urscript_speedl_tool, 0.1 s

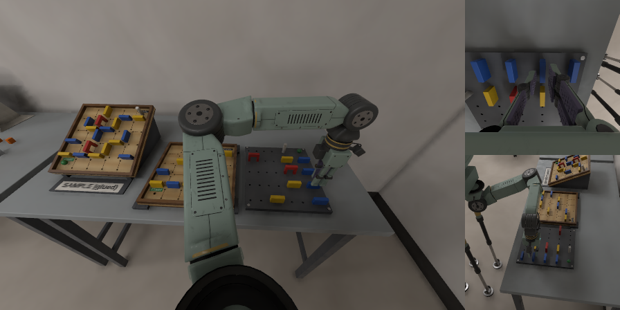R 292 426 357, 0 100 0, -5 0 -100, 22. Base. Camera 495, 0 67 74, 100 0 0

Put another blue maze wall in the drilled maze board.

speedl(in_tool([0.002, 0.001, 0.036, 0.00, 0.00, 0.00]), a=5)
rq_move(208)
set_base([0.000, 0.000, 0.00])
